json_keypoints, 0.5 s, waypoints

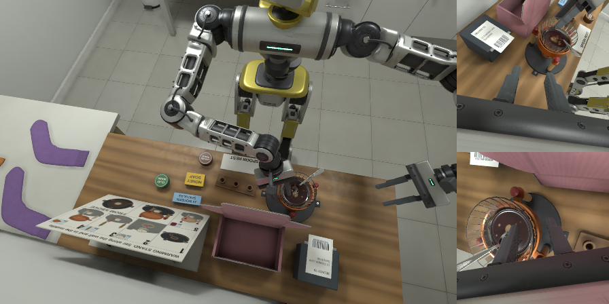R 474 83 132, 32 35 -88, 39 -90 -21, 42. L 447 354 230, 27 -73 -63, -93 -36 1, 38. Base. Camera 675 0 889, -38 -14 -91, -21 98 -6
{"right": {"points": [435.8, 41.5, 237.7, 462.5, 110.9, 138.6, 486.5, 55.4, 125.5]}, "left": {"points": [414.0, 440.9, 305.0, 420.1, 343.1, 230.1, 473.9, 364.0, 229.3]}, "base": [0.0, 0.0, 0.000]}

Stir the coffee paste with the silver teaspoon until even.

{"right": {"points": [429.0, 2.8, 283.2, 455.7, 77.8, 188.2, 486.4, 25.6, 175.8]}, "left": {"points": [369.2, 312.9, 326.3, 383.6, 236.5, 230.4, 431.2, 269.2, 228.9]}}
